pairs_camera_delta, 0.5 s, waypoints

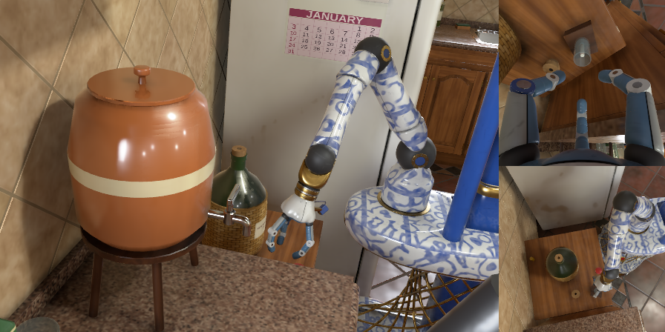R 87 209 1320, -35 90 26, 11 31 -94, 58, tips 0 -37 146, 32 19 146, -32 18 146. Base. Camera 959, 8 -88 -47

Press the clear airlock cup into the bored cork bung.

position x=+1 y=+26 z=+8 rotation rx=-0.5 ry=-0.6 rz=-0.1 grip=+1 thumb thumb_x=+0 thumb_y=+0 thumb_z=+0 index index_x=+0 index_y=-1 index_z=-1 middle middle_x=+0 middle_y=+0 middle_z=+0 | base forward=+0 left=+0 turn_left=+0.0
